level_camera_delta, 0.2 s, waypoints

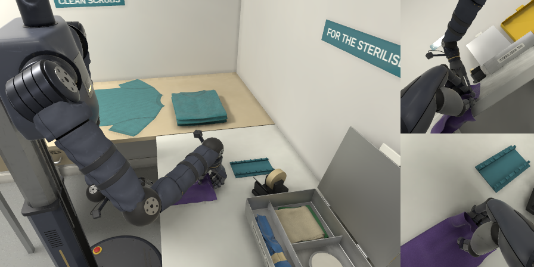R 9 732 756, -48 88 -2, 72 41 56, 26, tips 15 26 124, 21 67 125, 4 67 126, -13 68 121, -28 70 110. L -167 742 667, 81 58 -1, -58 81 1, 0, tips 15 -38 124, 22 -50 126, 4 -49 125, -12 -47 122, -28 -49 109. Base. Camera 1611, -1 56 83, 100 1 0

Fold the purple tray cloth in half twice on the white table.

R500500500500500500501t500500500i500500500m500500500l500500500 L500500500500500500500t501492498i499508497m500502499r500499500l500500500 B500500500
